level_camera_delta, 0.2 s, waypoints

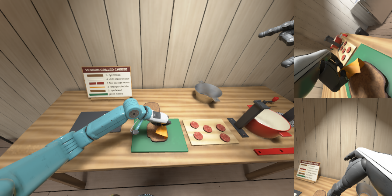R 342 68 286, -71 64 29, 5 -36 93, 72, tips 15 -12 123, 16 105 124, 6 44 74. L 81 464 311, 21 94 27, -98 21 3, 0, tips 17 -41 105, 19 -57 108, 6 -46 62. Base. Camera 553, 0 66 76, 100 0 0

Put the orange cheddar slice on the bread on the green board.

R500500500500500500499t500500500i500500500m501499501 L478521501500495501500t501494497i501507496m500500500 B500500500
